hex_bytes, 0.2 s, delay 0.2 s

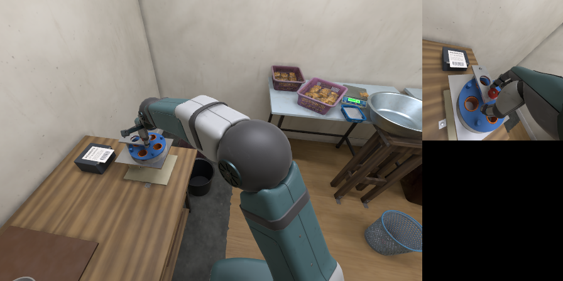R -257 516 496, -13 99 -6, -50 -1 87, 26, tips 16 21 124, 18 81 126, 6 44 74. Base. Camera 728, 0 72 69, 100 0 0

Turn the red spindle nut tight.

8077FF8028047F77FEE3480080080080F7CA7EB8008008008018007FD
